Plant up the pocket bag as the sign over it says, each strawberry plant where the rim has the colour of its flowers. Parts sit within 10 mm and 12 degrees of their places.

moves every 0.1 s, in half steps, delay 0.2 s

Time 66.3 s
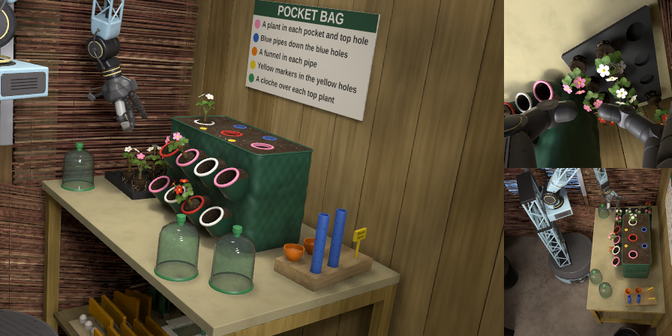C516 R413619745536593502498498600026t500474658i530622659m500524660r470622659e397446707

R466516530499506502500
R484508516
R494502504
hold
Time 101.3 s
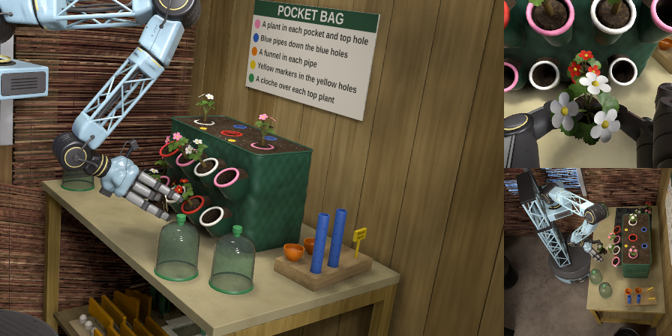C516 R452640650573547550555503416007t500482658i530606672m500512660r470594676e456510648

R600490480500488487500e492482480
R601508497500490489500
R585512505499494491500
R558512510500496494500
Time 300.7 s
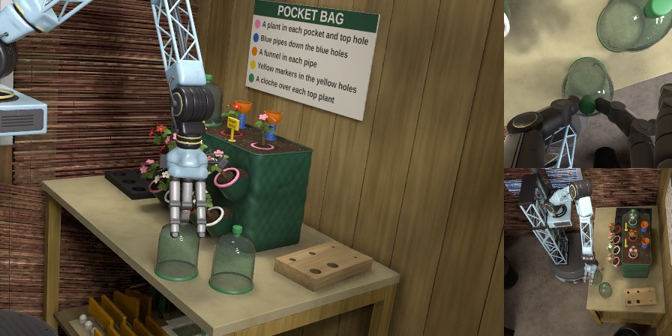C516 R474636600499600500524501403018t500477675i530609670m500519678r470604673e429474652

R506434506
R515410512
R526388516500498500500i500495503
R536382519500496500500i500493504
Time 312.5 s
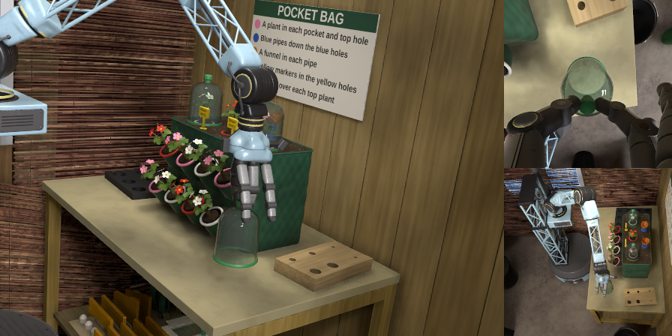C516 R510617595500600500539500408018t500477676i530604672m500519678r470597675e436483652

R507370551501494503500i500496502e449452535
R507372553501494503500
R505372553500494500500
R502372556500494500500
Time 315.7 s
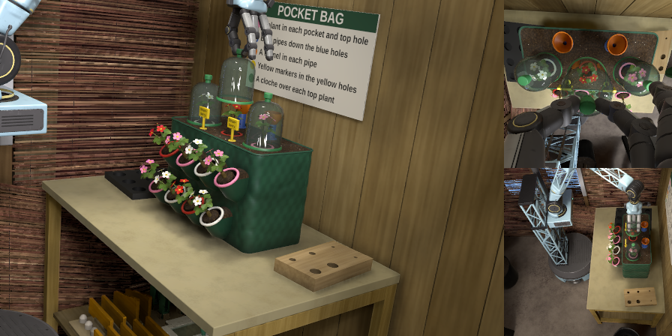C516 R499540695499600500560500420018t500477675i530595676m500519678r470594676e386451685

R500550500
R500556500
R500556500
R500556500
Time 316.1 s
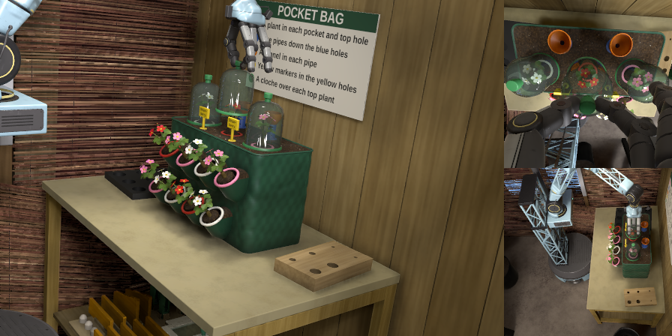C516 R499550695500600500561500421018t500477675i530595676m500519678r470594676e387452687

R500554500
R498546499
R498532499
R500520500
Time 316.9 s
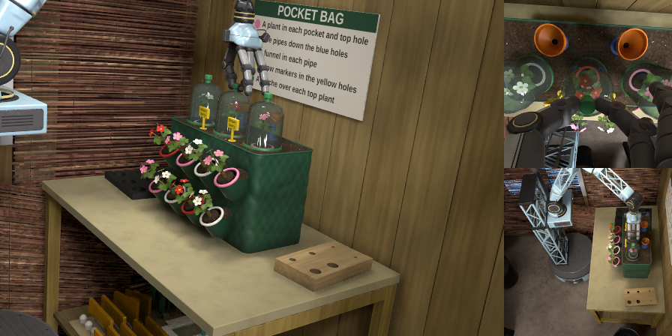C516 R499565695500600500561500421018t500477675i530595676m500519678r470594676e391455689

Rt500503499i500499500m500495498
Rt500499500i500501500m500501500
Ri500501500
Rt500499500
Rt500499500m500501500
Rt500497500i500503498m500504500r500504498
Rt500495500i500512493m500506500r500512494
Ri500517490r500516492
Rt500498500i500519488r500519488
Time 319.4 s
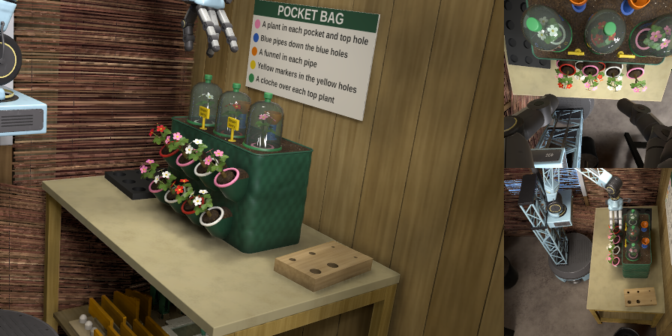C516 R469540685501600500561500421088t500443676i530624657m500555678r470624657e359437665

hold
hold
hold
hold
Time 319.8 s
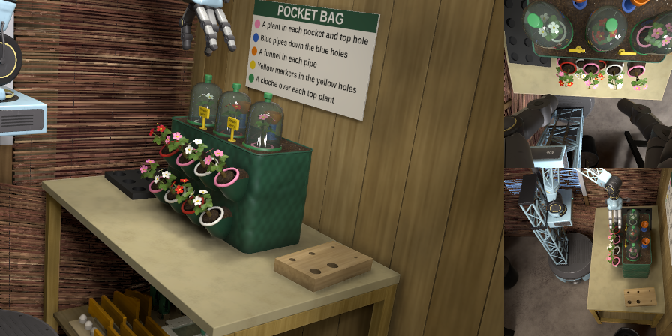C516 R468540684500600500561500421089t500443676i530624657m500555678r470624657e359437665

hold
hold
hold
hold
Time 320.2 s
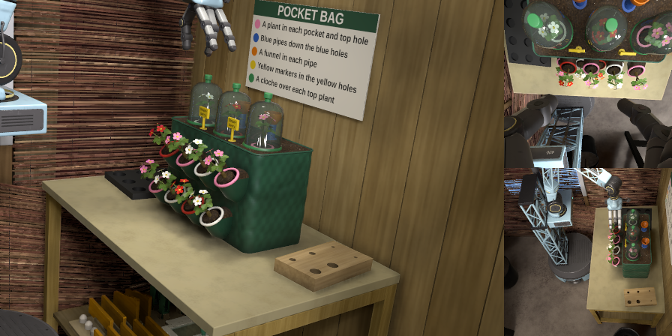C516 R468540684500600500561500421089t500443676i530624657m500555678r470624657e359437665

hold
hold
hold
hold
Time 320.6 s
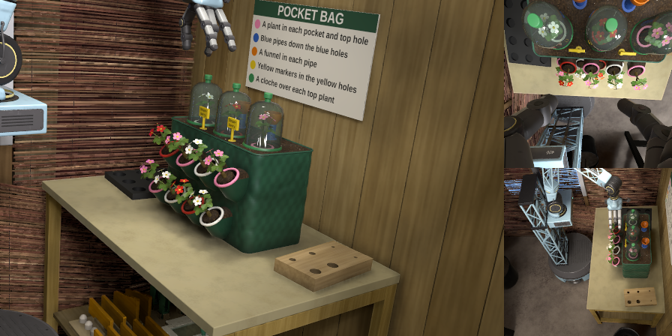C516 R468540684500600500561500421089t500443676i530624657m500555678r470624657e359437665

done
